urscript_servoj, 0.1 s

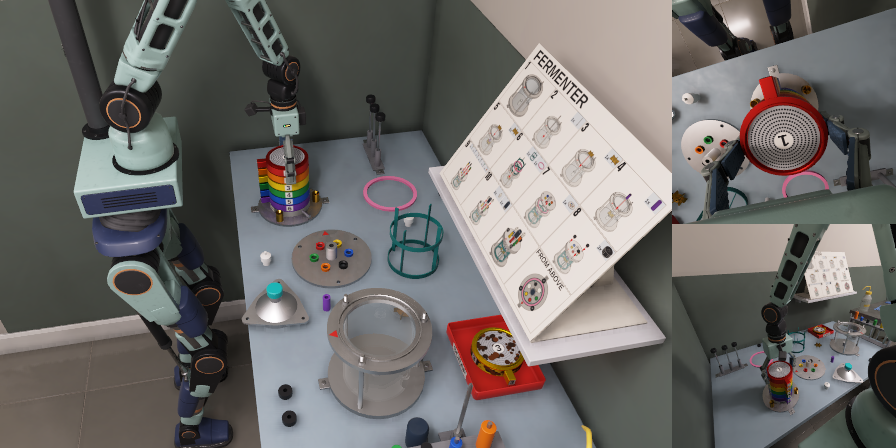R joints 14 26 29 134 -30 26 40, 363 66 133, 0 -1 -100, 1 100 -1, 109. Torso joints 430. Base. Camera 235 -1204 1065, 15 73 -67, 98 -20 0
servoj([0.2521, 0.4566, 0.5057, 2.3369, -0.5282, 0.4592, 0.6996])
rq_move(53)
set_torso([0.430])
set_base([0.000, 0.000, 0.0000])

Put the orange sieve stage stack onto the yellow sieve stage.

servoj([0.2506, 0.4567, 0.5047, 2.3369, -0.5289, 0.4594, 0.7015])
rq_move(27)
set_base([0.000, 0.000, -0.0001])
